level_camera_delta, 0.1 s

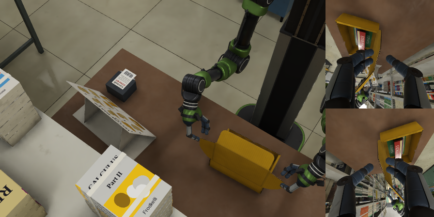R 119 1472 769, 36 87 -34, 70 -1 72, 28, tips 0 -23 145, 12 22 147, -12 22 147. L 441 1472 562, -46 87 19, -38 1 -93, 28, tips 0 23 145, 12 -22 147, -12 -22 147. Base. Camera 1730, -3 85 52, 100 3 0

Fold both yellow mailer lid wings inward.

R512528488499498500501t500500501i500500500m500500500 L486528506500500500499t500499500i500500500m500500500 B500500500
